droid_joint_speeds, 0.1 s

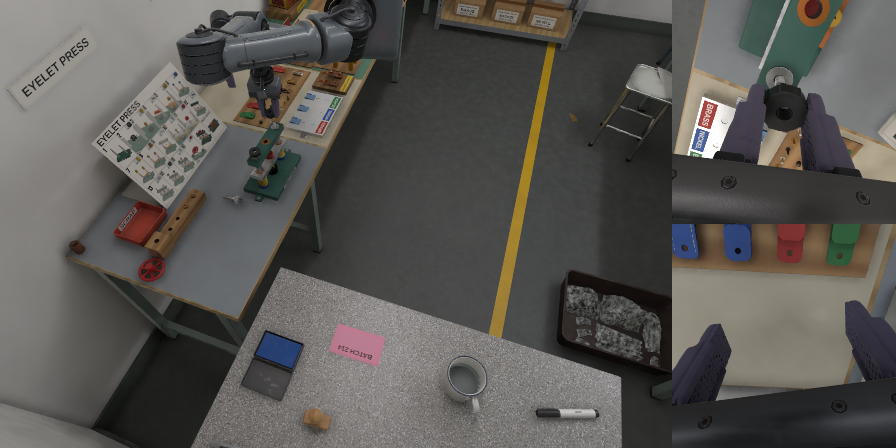R joints 18 -7 -7 91 -13 -111 21, 516 -138 935, 0 0 -100, 0 100 0, 94. L joints 102 38 -113 139 -73 -5 98, 299 164 1030, 0 0 -100, 100 0 0, 31. Torso joints 513. Base. Camera -63 1172 1919, 9 -55 -83, -99 -12 -4

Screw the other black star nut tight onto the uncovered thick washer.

[0.00, 0.00, 0.00, 0.01, 0.00, -0.01, 0.00, 0.00, -0.16, -0.08, -0.07, -0.07, 0.05, -0.19, 0.00, 0.76, -0.003, 0.000, 0.000, 0.00]
